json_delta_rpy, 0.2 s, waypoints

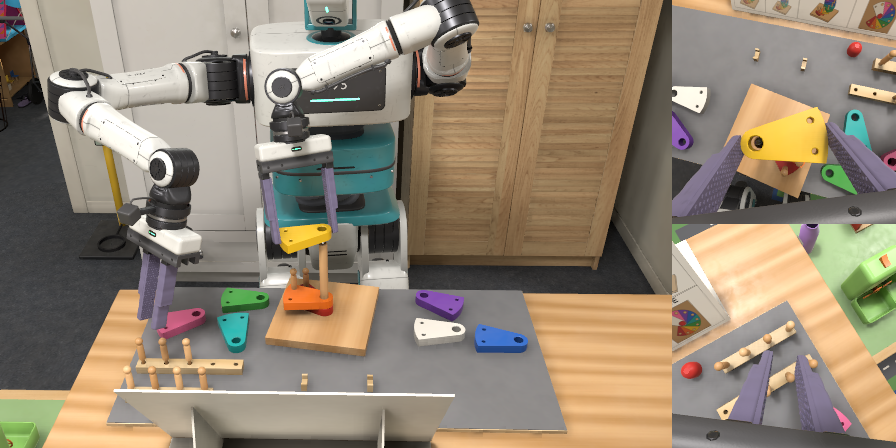R 531 -342 955, 24 -24 -94, -71 -71 0, 27. L 398 -78 1021, 33 9 -94, 25 -97 0, 96. Base. Camera 1426 -102 1681, -84 7 -53, 9 100 -1

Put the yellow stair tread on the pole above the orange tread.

{"right": {"rotation": {"roll": 0.0, "pitch": 0.0, "yaw": 0.1}}, "left": {"position": {"x": -0.2, "y": -0.5, "z": -12.4}, "rotation": {"roll": 0.0, "pitch": -0.1, "yaw": 0.0}, "grip": 0.67}, "base": {"forward": 0.1, "left": 0.0, "turn_left": 0.0}}
